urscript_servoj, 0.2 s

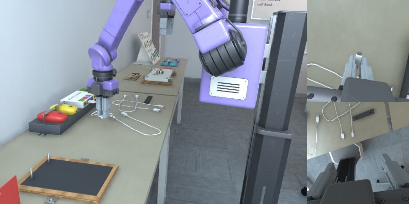R joints 152 61 65 120 -5 -129 103, 356 -232 350, 0 0 -100, 0 -100 0, 94. L joints 148 -2 8 115 5 -38 106, 449 193 85, 0 1 -100, 99 -10 -1, 11. Torso joints 664. Base. Camera 22 977 413, 29 -91 -30, -95 -31 4
servoj([2.6443, 1.0730, 1.1355, 2.0918, -0.0838, -2.2505, 1.7937]) # right
rq_move(0) # right
servoj([2.5837, -0.0409, 0.1397, 2.0155, 0.0819, -0.6680, 1.8535]) # left
rq_move(224) # left
set_torso([0.664])
set_base([0.000, 0.000, 0.0000])

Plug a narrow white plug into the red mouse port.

servoj([2.6439, 1.0722, 1.1351, 2.0911, -0.0836, -2.2507, 1.7936]) # right
servoj([2.4850, 0.0599, 0.1901, 1.8618, -0.0950, -0.7560, 1.5126]) # left
rq_move(255) # left
set_base([0.000, 0.000, 0.0002])
